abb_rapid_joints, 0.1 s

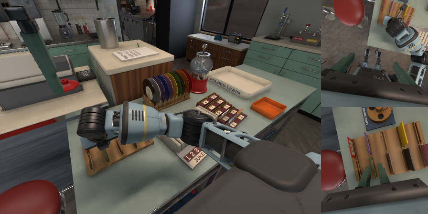R joints 84 14 -70 91 42 -95 67, 560 -32 96, 40 -1 -92, -2 -100 0, 22. L joints 138 16 -69 92 -59 115 -92, 362 49 466, 0 0 -100, 0 -100 0, 110. Torso joints 464. Base. Head -32 38. Camera 150 -45 554, 67 -42 -62, -53 -85 0
T_ROB_R: MoveAbsJ [83.7,13.7,-69.5,90.7,42.4,-94.6,67.2], vmax, fine, tool0;
T_ROB_R: g_MoveTo 21.8;
T_ROB_L: MoveAbsJ [138.0,16.3,-69.4,91.5,-58.6,115.0,-92.5], vmax, fine, tool0;
T_ROB_L: g_MoveTo 110.0;
Set_torso [463.8];
Set_base [0.0,0.0,0.0];
Set_head [-32.1,38.2];

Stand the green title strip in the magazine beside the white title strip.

T_ROB_R: MoveAbsJ [83.1,12.7,-70.1,89.1,41.7,-93.1,66.3], vmax, fine, tool0;
Set_base [0.1,0.0,0.0];
